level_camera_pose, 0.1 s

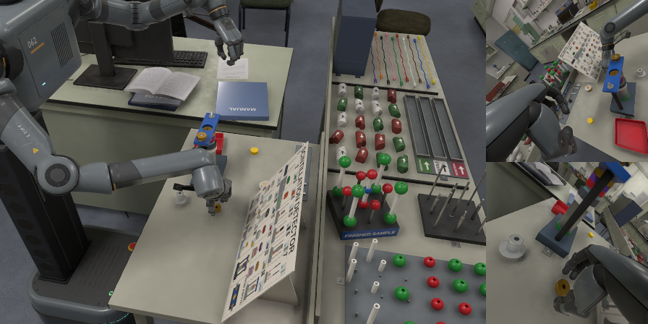R -68 932 871, 0 100 0, 25 0 97, 43, tips 17 17 123, 26 76 125, 6 77 125, -13 40 66. L -40 646 1243, 0 100 0, -63 1 77, 11, tips 17 -27 107, 26 -65 109, 6 -44 75, -13 -40 66. Base. Camera 958, 1 66 75, 100 -2 0
R483733468500600500525500597043t500500500i500500500m500500500r500500500 L490661561500600500437501577011t500500500i500500500m500500500r500500500 B500500500

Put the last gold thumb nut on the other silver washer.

R483735468r500500499 L490661561500600500437501577012t500501500m500500499
